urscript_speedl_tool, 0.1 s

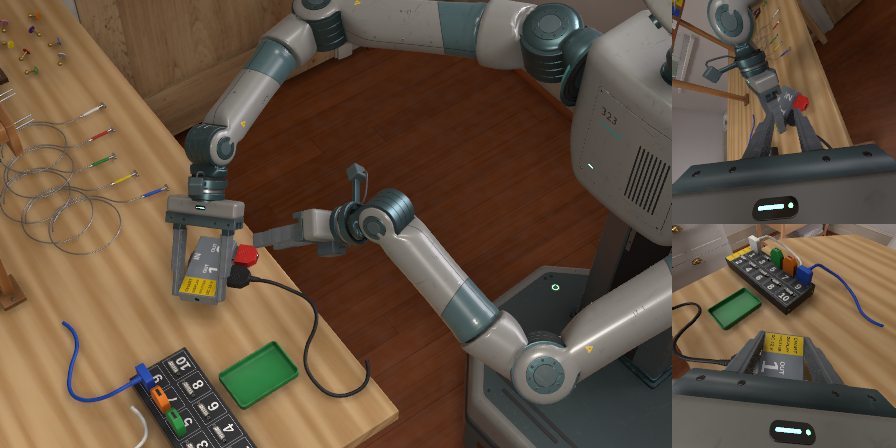R -250 1554 1046, -10 70 -71, -96 12 25, 70. L -121 1455 1082, -74 61 27, 67 64 39, 37. Camera 1614, 0 79 61, 100 1 0

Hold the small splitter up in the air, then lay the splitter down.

speedl(in_tool([-0.059, 0.002, 0.054, -0.06, 0.01, -0.10]), a=5) # right
rq_move(136) # right
speedl(in_tool([-0.046, 0.032, 0.024, 0.08, -0.05, -0.74]), a=5) # left
rq_move(182) # left
